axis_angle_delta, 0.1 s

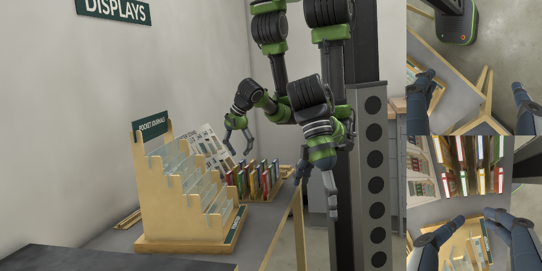R 287 -110 208, -2 1 -100, -83 56 2, 32, tips 0 -25 146, 12 24 146, -12 24 146. L 281 462 206, 0 -26 -97, 0 97 -26, 126, tips 0 75 145, 12 -74 147, -12 -74 147. Base. Camera 665 1210 504, -18 -97 -16, -97 20 -11

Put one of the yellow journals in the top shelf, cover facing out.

right position: -4.7 -2.6 -4.6; rotation: 0.24 0.85 -0.46 1.1; gripper: 3.1; thumb: 0.0 0.0 0.0; index: 0.0 0.0 0.0; middle: 0.0 0.0 0.0
left position: 0.0 0.0 0.0
